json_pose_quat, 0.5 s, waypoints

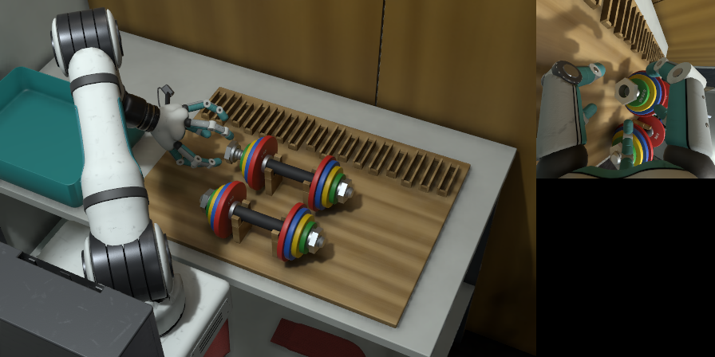R 595 185 110, 47 -67 -58, -58 -73 36, 99, tips 0 -59 147, 56 -18 147, 33 48 147, -28 47 146, -56 -18 147. Base. Camera -482 -537 1354, 60 33 -73, 45 -89 -3
{"arm": {"position": [0.595, 0.185, 0.110], "rotation": [0.298, 0.862, -0.219, 0.346], "gripper": 0.099, "thumb": [0.000, -0.059, 0.147], "index": [0.056, -0.018, 0.147], "middle": [0.033, 0.048, 0.147], "ring": [-0.028, 0.047, 0.146], "little": [-0.056, -0.018, 0.147]}, "base": [0.000, 0.000, 0.000]}

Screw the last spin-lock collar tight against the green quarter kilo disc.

{"arm": {"position": [0.582, 0.170, 0.122], "rotation": [0.389, 0.837, -0.293, 0.250], "gripper": 0.101, "middle": [0.034, 0.048, 0.147], "ring": [-0.035, 0.047, 0.147], "little": [-0.056, -0.019, 0.147]}}
